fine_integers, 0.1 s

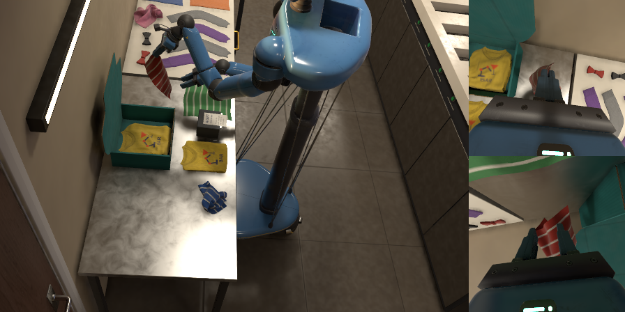R 489 -121 127, 80 19 -57, -24 97 -1, 40. L 610 -60 321, 56 14 -82, 24 -97 0, 2. Base. Camera 52 1448 1653, 4 -62 -79, -96 -23 13
48936,-12090,12687,-2644,21648,1307,3981,61031,-5956,32059,-29029,-3536,-9247,210,0,0,0

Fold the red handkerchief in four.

48943,-12098,12694,-2651,21649,1307,3981,61032,-5953,32070,-29030,-3542,-9245,0,-5,-2,1
